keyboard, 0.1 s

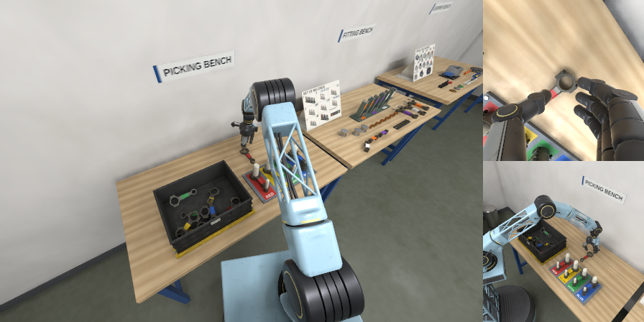R 27 800 898, -7 100 4, 26 -2 97, 44, tips 0 -34 176, 30 33 178, 0 33 178, -30 33 178. Base. Camera 1670, 0 73 68, 100 0 0

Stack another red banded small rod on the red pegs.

> d3 r2 s6 e9 l1 z4
